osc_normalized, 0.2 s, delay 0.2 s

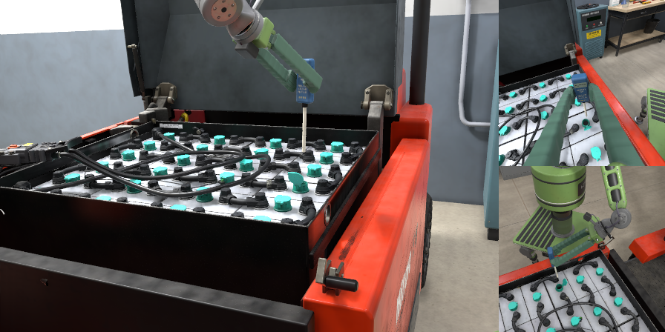R 288 -621 295, -72 -40 -57, -49 87 0, 37. Camera 795 373 449, -33 -89 -30, -93 36 -5

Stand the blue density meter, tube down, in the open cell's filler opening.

[0.009, -0.001, -0.050, 0.000, 0.000, 0.000, 0.63]
